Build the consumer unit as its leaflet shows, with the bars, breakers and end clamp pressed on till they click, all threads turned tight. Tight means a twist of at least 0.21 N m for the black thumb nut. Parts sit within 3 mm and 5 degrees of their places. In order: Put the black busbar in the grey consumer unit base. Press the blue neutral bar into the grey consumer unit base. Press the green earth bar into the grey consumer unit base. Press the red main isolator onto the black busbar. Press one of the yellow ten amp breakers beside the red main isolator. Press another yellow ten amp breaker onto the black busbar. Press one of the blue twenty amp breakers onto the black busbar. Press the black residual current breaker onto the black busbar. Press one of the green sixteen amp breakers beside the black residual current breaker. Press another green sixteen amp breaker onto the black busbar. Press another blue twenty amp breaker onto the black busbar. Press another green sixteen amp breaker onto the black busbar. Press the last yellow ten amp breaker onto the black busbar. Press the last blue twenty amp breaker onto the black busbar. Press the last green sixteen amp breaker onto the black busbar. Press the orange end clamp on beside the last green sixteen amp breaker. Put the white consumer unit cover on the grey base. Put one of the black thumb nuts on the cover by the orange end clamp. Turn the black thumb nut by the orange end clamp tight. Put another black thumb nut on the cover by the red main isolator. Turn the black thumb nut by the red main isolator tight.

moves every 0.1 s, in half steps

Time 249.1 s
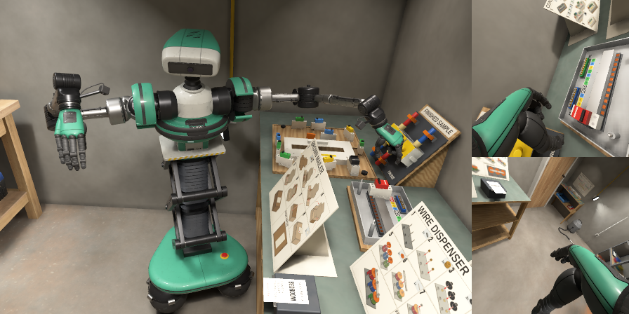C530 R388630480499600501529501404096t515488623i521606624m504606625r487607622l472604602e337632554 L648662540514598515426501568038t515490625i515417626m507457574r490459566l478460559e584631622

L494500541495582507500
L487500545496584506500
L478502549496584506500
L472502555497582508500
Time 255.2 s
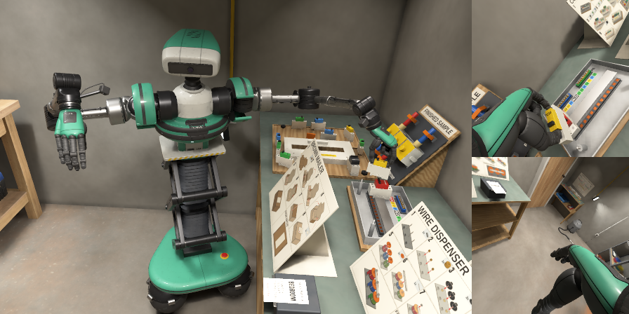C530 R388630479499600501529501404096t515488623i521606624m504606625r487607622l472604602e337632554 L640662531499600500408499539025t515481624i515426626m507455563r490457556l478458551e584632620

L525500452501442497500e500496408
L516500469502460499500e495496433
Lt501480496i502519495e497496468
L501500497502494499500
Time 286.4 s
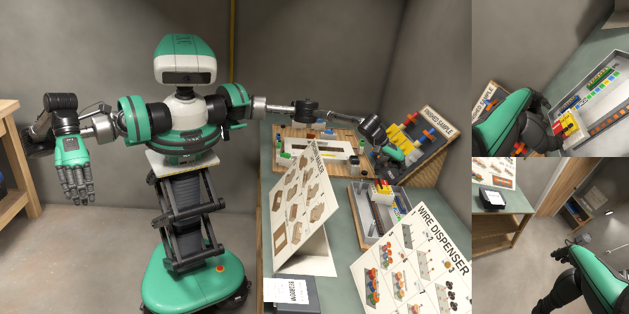C530 R405630440499600501545501411096t515488623i521606624m504606625r487607622l472604602e343633505 L642666522506598519402502522037t515489624i515417625m506457574r490460566l479461559e576636590

L479458529479564508500
L478482531477572512500
L481496528480568513500
L486500521486554512500
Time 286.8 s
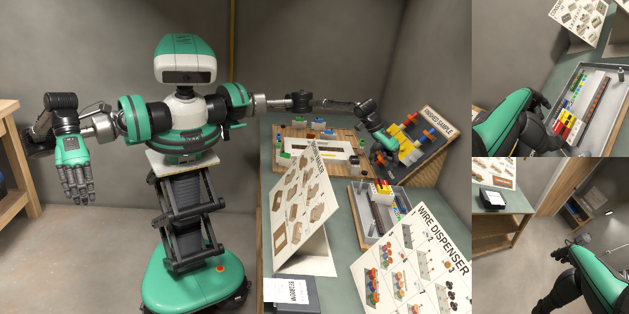C530 R405630440499600500545501411096t515488623i521606624m504606625r487607622l472604602e343633504 L638662527503600503422501563037t515489624i515417625m506457574r490460566l479461559e574633610

L492502511491534509500
L496502505496516505500
hold
hold
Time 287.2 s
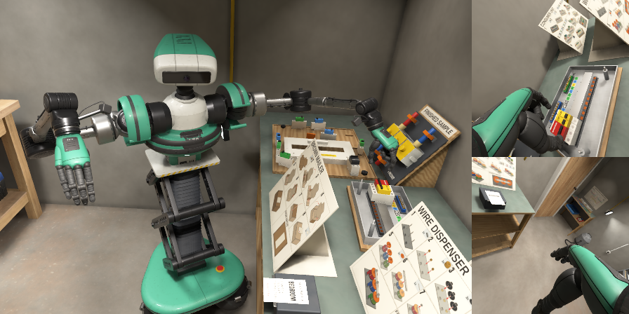C530 R405630440499600500545501411096t515488623i521606624m504606625r487607622l472604602e343633504 L637662528501600500430500571037t515489624i515417625m506457574r490460566l479461559e574632613

hold
B500500502
B500500510
B500500521
B500500532
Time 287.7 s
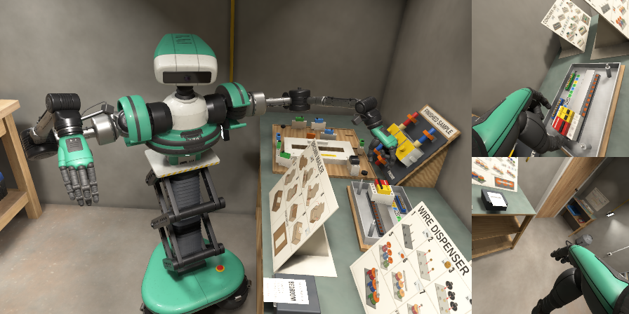C530 R409630439499600500547501412096t515488623i521606624m504606625r487607622l472604602e345633502 L638662533501600500428500569037t515489624i515417625m506457574r490460566l479461559e573632617

B500500542
B501501552
B501501562
B501500569
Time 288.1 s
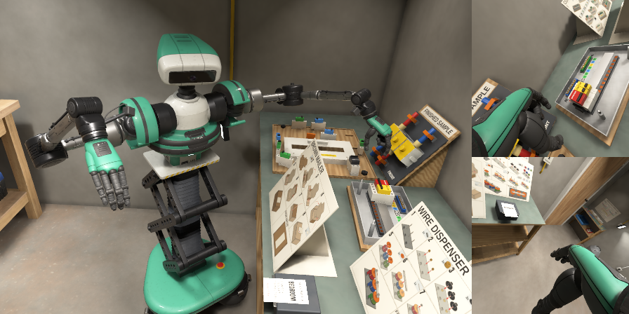C530 R429630435499600500559501419096t515488623i521606624m504606625r487607622l472604602e357633488 L643662560501600500419500558037t515489624i515417625m506457574r490460566l479461559e567632634

B500500575
B500500580
B501501583
B501501585
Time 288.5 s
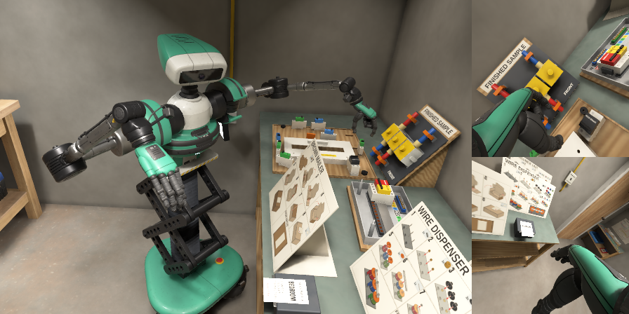C530 R462630434499600500575501434096t515488623i521606624m504606625r487607622l472604602e380633470 L643662604501600500408500539037t515489624i515417625m506457574r490460566l479461559e552632659

B501501585
B500500584
B500500580
B500500575
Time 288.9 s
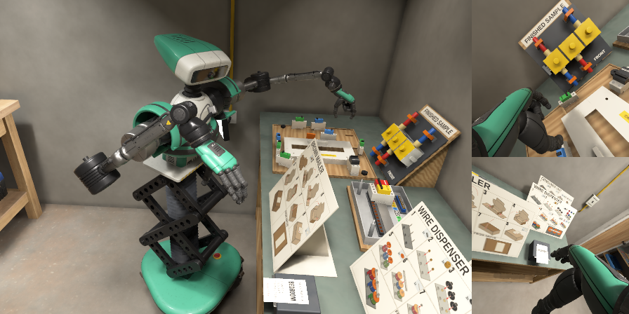C530 R497630442499600500589501454096t515488623i521606624m504606625r487607622l472604602e408633457 L633663649500600500401500516037t515489624i515417625m506457574r490460566l479461559e531632681

B501501569
B501500562
B501500553
B500500544
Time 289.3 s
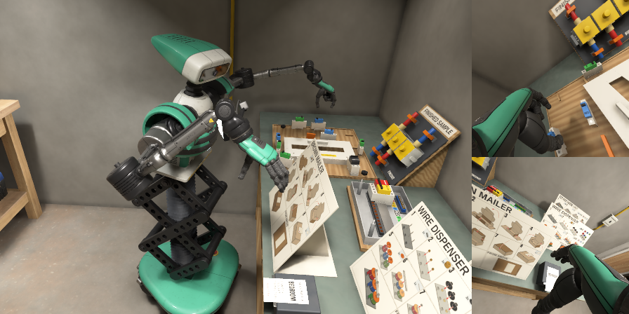C530 R519630451499600500595501469096t515488623i521606624m504606625r487607622l472604602e431633452 L619663678500600500400500500037t515489624i515417625m506457574r490460566l479461559e512632694

B500501533
B500500522
B500500511
hold
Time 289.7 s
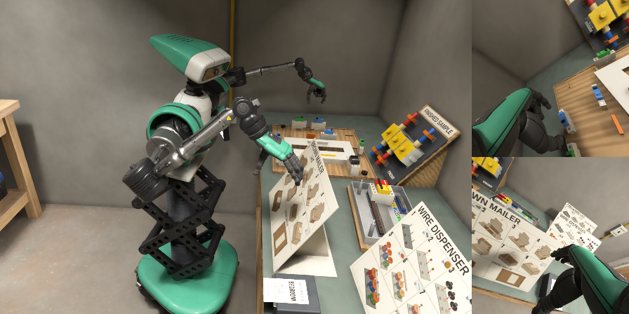C530 R530630458499600499597501477096t515488623i521606624m504606625r487607622l472604602e441633451 L610663693500600500400500491037t515489624i515417625m506457574r490460566l479461559e504632698

hold
hold
hold
L516516510
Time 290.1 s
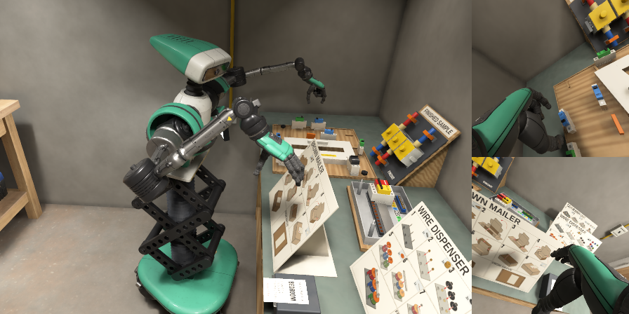C530 R530630458499600500597501477096t515488623i521606624m504606625r487607622l472604602e441633451 L610663693500600501400500491037t515489624i515417625m506457574r490460566l479461559e504632698

L535536516
L548566520
L549582522
L533580517
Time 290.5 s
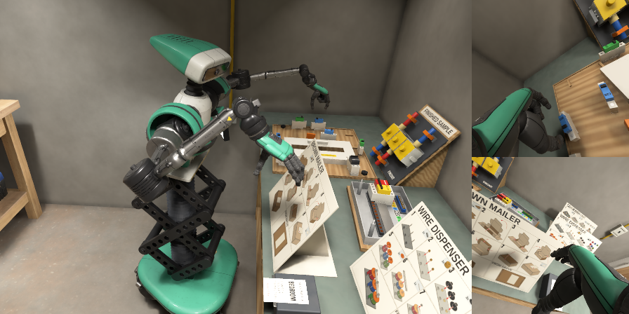C530 R530630458499600500597501477096t515488623i521606624m504606625r487607622l472604602e441633451 L618674697500600500400500491037t515489624i515417625m506457574r490460566l479461559e511636695

L513562507
L501532502
L497510499
hold
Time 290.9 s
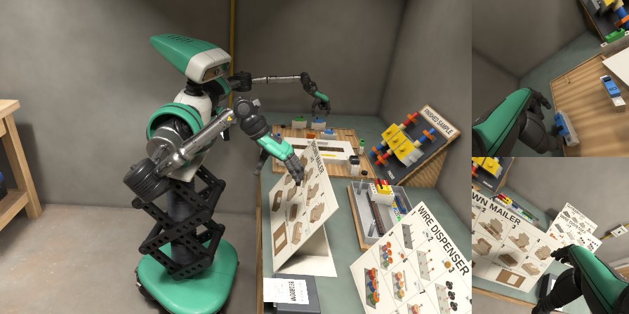C530 R530630458499600500597501477096t515488623i521606624m504606625r487607622l472604602e441633451 L620682698500600501400500491037t515489624i515417625m506457574r490460566l479461559e512638694

hold
L498518501
L498536501498498501500
L498546501
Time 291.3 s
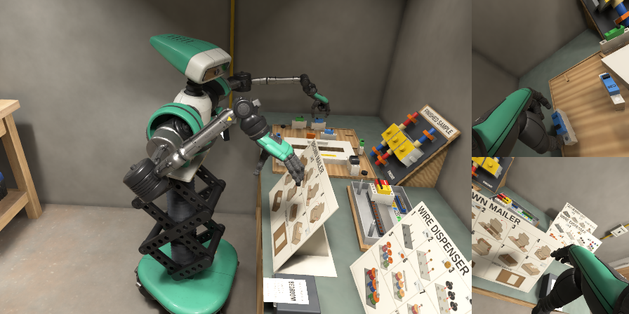C530 R530630458499600500597501477096t515488623i521606624m504606625r487607622l472604602e441633451 L620686697500600500400500491037t515489624i515417625m506457574r490460566l479461559e511638694

L500540500
L500526500
hold
hold
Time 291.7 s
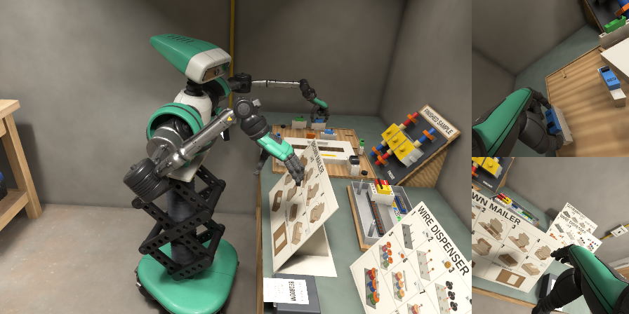C530 R530630458499600500597501477096t515488623i521606624m504606625r487607622l472604602e441633451 L620691698500600500400500490037t515489624i515417625m506457574r490460566l479461559e512639694

hold
Lt500494500i500506500
Lt500489500i500510500
Lt501486499i501513499m500500499r500500499l500500499
Lt503468492i504530492m500500497r500500497l500500498
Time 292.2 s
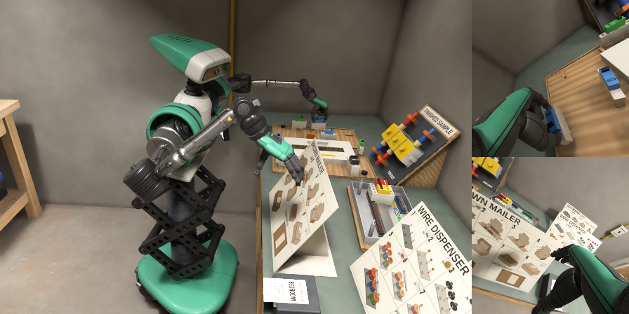C530 R530630458499600500597501477096t515488623i521606624m504606625r487607622l472604602e441633451 L620691697500600500400500491026t515482624i515425625m506457574r490460566l479461559e512639694

Lt505454481i507545480l500500497
Lt506450477i508548475m500500497r500500497
Li507548475m500500497r500500497l501499498
Lt505457482i507545480m500500497l501499498
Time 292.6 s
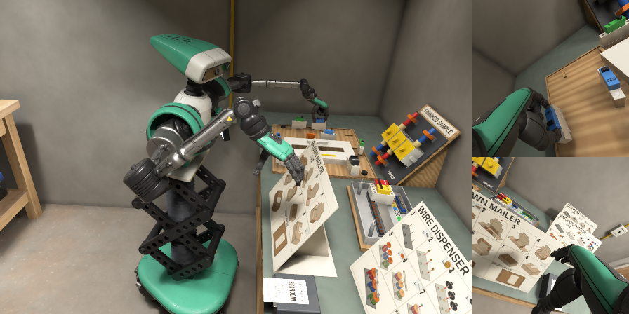C530 R530630458499600500597501477096t515488623i521606624m504606625r487607622l472604602e441633451 L620691698500600500400500491022t515478624i515425625m506457571r490460562l479461556e512640694

Lt504466488i506541486m500500497r500500497l501499498
Lt502473491i504536489m500500497l500500498
L500486500t501478494i504531493m500500497r500499497l500500498
L498462501t500482496i504524495m500500497l500500498
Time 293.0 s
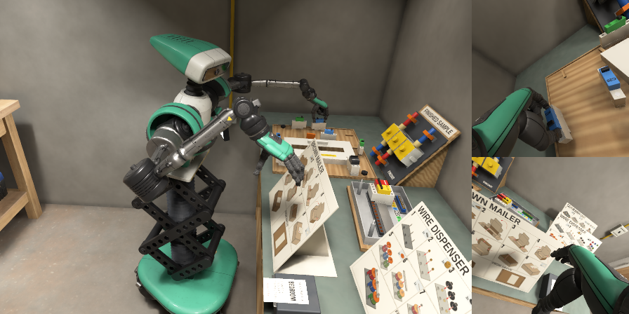C530 R530630458499600500597501477096t515488623i521606624m504606625r487607622l472604602e441633451 L620691698500600500400500490023t515478624i514425625m507457567r490460559l479460554e512639694

L500426500t500486497i503517497m500500497r500499498l500499498
L497392499t500489498i503512498r500499498
L497380490500488500500t500491499i502509499m500499498l500499499
L494392479500470500500t500490498i501510498r500499499
